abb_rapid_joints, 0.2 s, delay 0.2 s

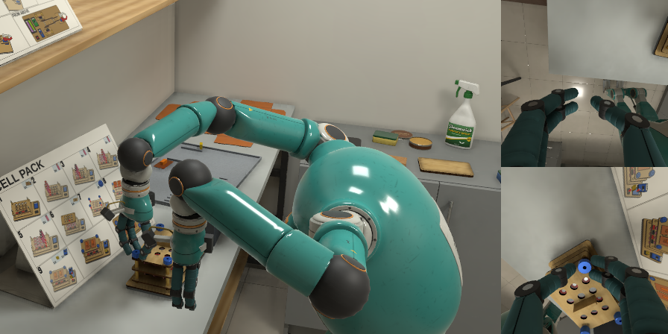R joints 141 15 -94 55 120 -86 108, 513 142 99, 0 0 -100, 75 -66 0, 19, tips 0 -21 144, 12 17 146, -12 14 146. L joints 114 115 -62 119 -63 104 -58, 361 392 171, 0 0 -100, -8 -100 0, 17, tips 0 18 145, 12 -17 146, -12 -17 147. Torso joints 380. Base. Camera 229 1321 858, 3 -91 -41, -100 -6 6
T_ROB_R: MoveAbsJ [140.8,15.2,-93.9,55.1,119.6,-86.2,107.8], vmax, fine, tool0;
T_ROB_R: g_MoveTo 19.2;
T_ROB_R: Set_thumb [0.0,-21.1,144.1];
T_ROB_R: Set_index [11.5,17.0,145.5];
T_ROB_R: Set_middle [-11.5,13.5,145.6];
T_ROB_L: MoveAbsJ [113.9,114.9,-61.9,119.3,-62.6,103.6,-58.4], vmax, fine, tool0;
T_ROB_L: g_MoveTo 17.4;
T_ROB_L: Set_thumb [0.0,17.5,145.0];
T_ROB_L: Set_index [11.5,-17.1,146.2];
T_ROB_L: Set_middle [-11.5,-16.8,146.6];
Set_torso [379.5];
Set_base [0.0,0.0,0.0];

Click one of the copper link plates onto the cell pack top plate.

T_ROB_R: MoveAbsJ [140.8,15.1,-93.9,55.1,119.5,-86.2,107.8], vmax, fine, tool0;
T_ROB_R: g_MoveTo 33.8;
T_ROB_R: Set_thumb [0.0,-26.2,145.2];
T_ROB_R: Set_index [11.5,25.8,146.1];
T_ROB_R: Set_middle [-11.5,25.3,146.7];
T_ROB_L: g_MoveTo 17.6;
T_ROB_L: Set_thumb [0.0,17.6,145.0];
T_ROB_L: Set_index [11.5,-16.7,146.4];
T_ROB_L: Set_middle [-11.5,-16.1,146.6];
